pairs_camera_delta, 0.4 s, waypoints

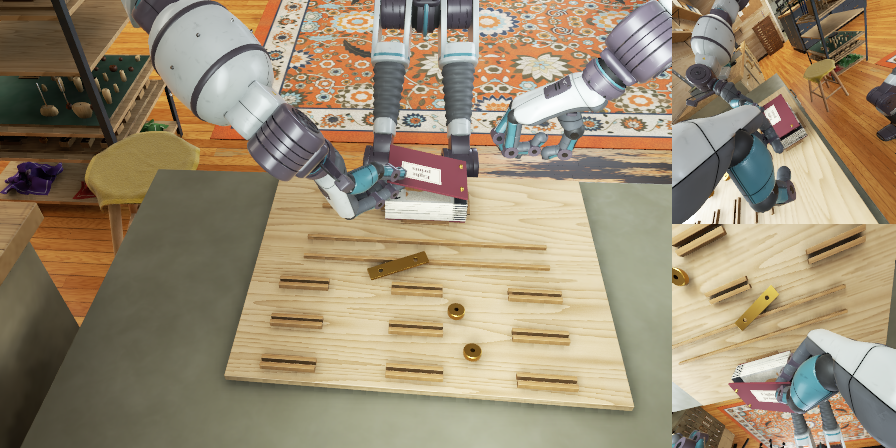R 99 -76 1033, 83 -25 50, -22 67 70, 0, tips 22 48 153, 29 66 155, 6 67 154. L 323 -107 1012, 6 71 70, 99 4 -12, 13, tips 24 -34 133, 26 -82 135, 9 -54 93. Base. Camera 772, -5 -71 -70

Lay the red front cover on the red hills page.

R: position x=+2 y=+2 z=+3 rotation rx=+0.2 ry=-1.5 rz=+1.4 thumb thumb_x=+2 thumb_y=+21 thumb_z=-8 index index_x=+0 index_y=-15 index_z=-6 middle middle_x=+0 middle_y=-6 middle_z=-3 | L: position x=+0 y=+0 z=+0 grip=+1 thumb thumb_x=+0 thumb_y=-1 thumb_z=+0 index index_x=+0 index_y=+0 index_z=+0 middle middle_x=+0 middle_y=+0 middle_z=+0 | base forward=+0 left=+0 turn_left=+0.0
